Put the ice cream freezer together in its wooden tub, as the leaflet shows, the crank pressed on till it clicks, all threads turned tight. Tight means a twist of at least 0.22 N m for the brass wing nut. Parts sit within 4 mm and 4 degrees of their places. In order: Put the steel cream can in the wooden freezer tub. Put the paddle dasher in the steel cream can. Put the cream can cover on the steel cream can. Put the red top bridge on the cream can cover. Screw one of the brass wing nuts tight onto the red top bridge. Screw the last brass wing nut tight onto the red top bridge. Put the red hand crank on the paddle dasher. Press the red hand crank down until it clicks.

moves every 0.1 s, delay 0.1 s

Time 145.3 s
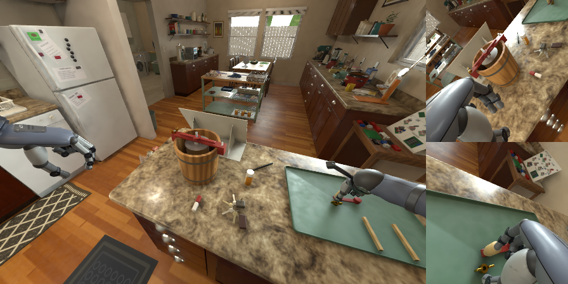C538 R639637337501600502578498562028t515516625i516574625m506543575r490540566l479539559e638559248 L414567310500600501430501429029t515476624i524431625m506431625r490460566l479461559e363545228

R505509497i498506501 L505499502
Ri498506501
R504511496t500505500i498500501
R504519495497503502500i499497501
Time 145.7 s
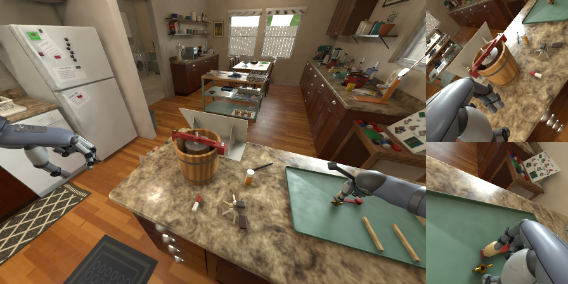C538 R640637336501600502578498562028t515516625i516574625m506543575r490540566l479539559e638559247 L415567310500600500430500429029t515476624i524431625m506431625r490460566l479461559e362545228

R506528493496504502500t500505500i499497500
R505538492494503503500t500505500i499496501 L503500502
R505547490t500503499i500498500m500500499r500500499
R505552489t500507499i500495501m500500497r500500497l500500498
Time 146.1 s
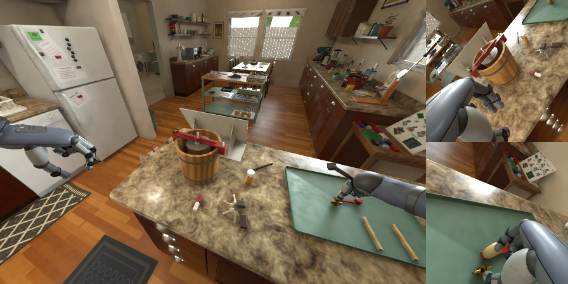C537 R642638339503600505580495560020t515522625i515570623m506543575r490540566l479539559e640559251 L415567310501600501430501429029t515476624i524431625m506431625r490460566l479461559e364545229

R507507505499500501500t501507498i501494501m500500498r500500498
Rt500503499i500497503l500500499
Rt500496501i500503502m500500501r500500501l500500501
Rt499492501i499509502m500500502r500500502l500500502
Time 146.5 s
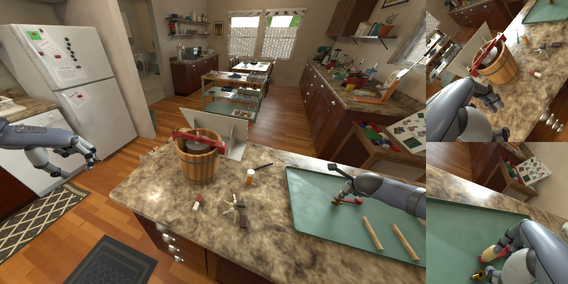C538 R642637339505600508580491560010t516529623i516564623m506543572r490540564l479539558e638558248 L414567309500600500430500429029t515476624i524431625m506431625r490460566l479461559e362545228

Ri498513504
Ri498514503
R502507501t500497500i498513502
R504504501i499512502
